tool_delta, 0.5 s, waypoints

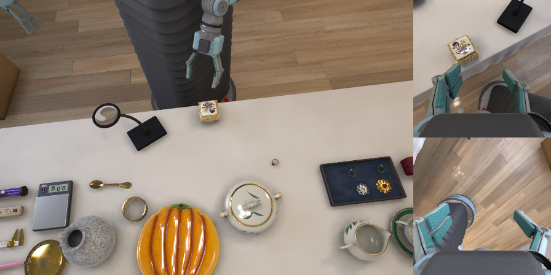R -687 693 775, 0 100 0, -78 0 63, 120. L -50 755 556, -21 84 -51, -92 0 38, 85. Camera 844, -4 91 41, 100 5 0

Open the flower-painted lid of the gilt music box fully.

R500500500500500500501 L486493554507521491452
